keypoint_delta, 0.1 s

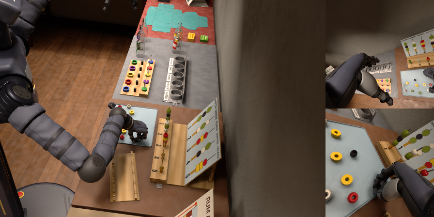R -26 1093 1085, 0 100 0, 85 0 53, 13, tips 15 30 125, 24 59 127, 6 58 126, -10 40 66, -21 39 60. L -121 524 1229, 0 100 0, -94 0 -33, 96, tips 15 12 123, 21 -106 124, 4 -106 125, -13 -107 122, -28 -104 102. Base. Camera 1977, 6 64 77, 100 -9 0

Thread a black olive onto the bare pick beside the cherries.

R500501500512500507489500492t500507498i499494498m500498499r500500500l500500500 L500500500 B500500500
